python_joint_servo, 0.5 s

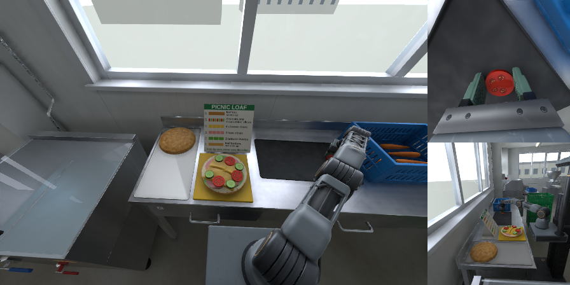R joints 45 74 28 1 68 -8, 547 -474 19, 14 -11 -98, -60 -80 0, 51. Torso joints 519. Base. Camera 20 170 648, 70 3 -72, 4 -100 0
arm.servo_j([0.777, 1.286, 0.488, 0.023, 1.190, -0.140])
arm.gripper.move(0.051)
torso.move(0.519)
base.move(0.000, 0.000, 0.000)

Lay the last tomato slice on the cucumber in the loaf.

arm.servo_j([0.774, 1.219, 0.548, 0.021, 1.196, -0.136])
arm.gripper.move(0.050)
